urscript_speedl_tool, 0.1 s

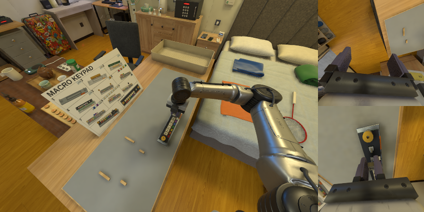R 90 485 311, 0 100 1, 88 0 -47, 17. L -449 233 -109, 0 100 0, 87 0 50, 94. Base. Head -30 54. Camera 570, 0 81 58, 100 0 0

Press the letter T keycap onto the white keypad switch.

speedl(in_tool([-0.008, 0.007, -0.009, 0.01, -0.05, -0.03]), a=5) # right
rq_move(254) # right
speedl(in_tool([0.000, 0.000, 0.000, 0.00, 0.00, 0.00]), a=5) # left
rq_move(0) # left
set_base([0.000, 0.000, 0.00])
set_head([0.00, 0.00])
